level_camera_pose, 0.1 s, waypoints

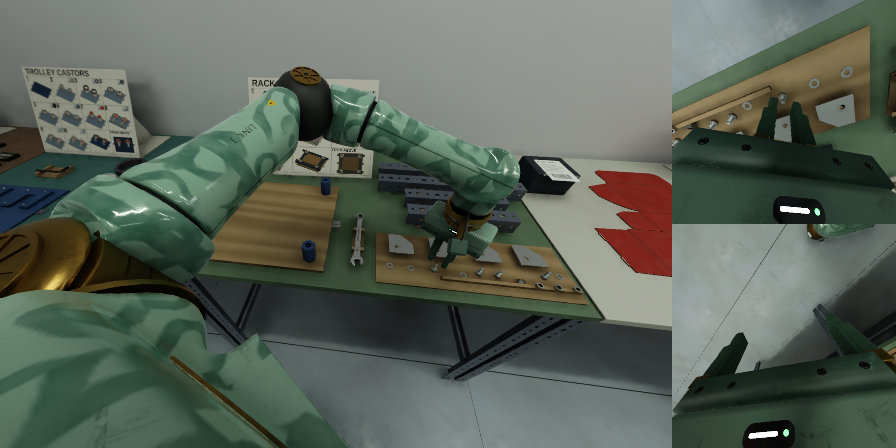R 487 241 -225, 1 100 0, -74 1 67, 110. L 224 400 284, 0 100 1, -74 0 67, 19. Base. Head 42 46. Camera 449, 0 72 70, 100 0 0
R622560194501600500426501567110 L556600321500600501426500567019 B500500500 E500500

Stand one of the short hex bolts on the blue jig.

R622560194500600500426500567110 L556601321500600500426500567019 B500500499 E499500
